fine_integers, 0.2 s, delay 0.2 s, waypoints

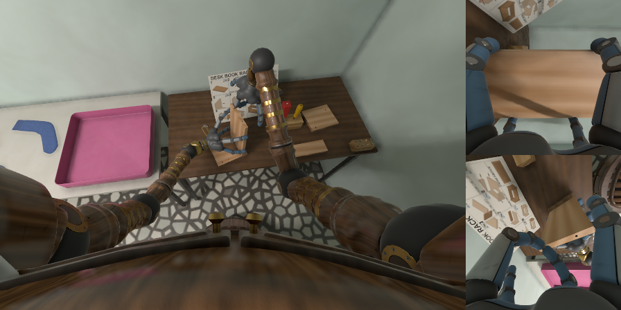R 699 -46 362, 21 12 -97, -58 82 -3, 1, tips 0 -10 162, 116 0 177, 0 11 161, -115 0 177. L 665 -12 170, 45 -89 0, 63 32 71, 195, tips 0 120 171, 117 4 173, -8 -117 173, -115 -9 173. Base. Camera 97 2 1079, 42 1 -91, 2 -100 0
69893,-4645,36168,-8795,27634,712,147,0,-1019,16220,11553,2,17697,32,1088,16081,-11542,3,17727,66456,-1201,16989,12754,9240,-2509,19540,0,11970,17113,11679,369,17262,-785,-11659,17258,-11550,-921,17286,0,0,0

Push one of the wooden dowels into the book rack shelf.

70563,-1253,37200,-14009,26947,191,87,0,1029,14310,11517,2,17712,-48,-1807,13212,-11547,2,17652,66408,-1236,16927,12862,9169,-2529,19540,-700,8946,17924,7554,-2400,17962,2426,-7482,17948,-7573,2459,17895,-5,1,4
